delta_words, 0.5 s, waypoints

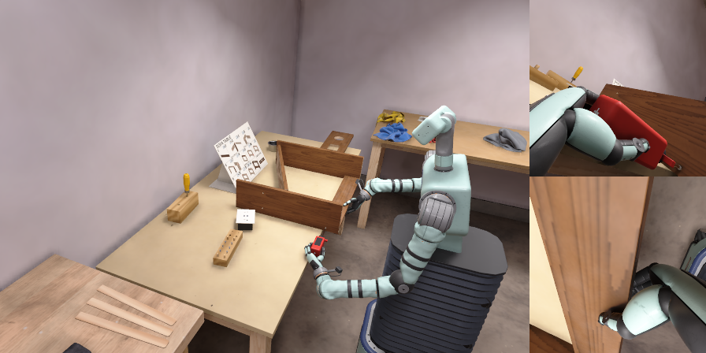R 461 1053 1643, -89 1 -45, 1 100 0, 12, tips 16 27 104, 19 51 105, 7 52 105. L 269 1043 1294, 30 -4 95, 88 40 -26, 34, tips 25 -15 104, 16 -64 105, 3 -59 104. Base. Camera 1787, 2 47 88, 100 -4 0

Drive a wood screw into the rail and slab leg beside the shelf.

R left 3 near 6 tipaway 0 close 12t504540474i498473486m497484492 L right 4 away 10 tipleft 1 close 15t490472492i501512498m501507498 B500500500
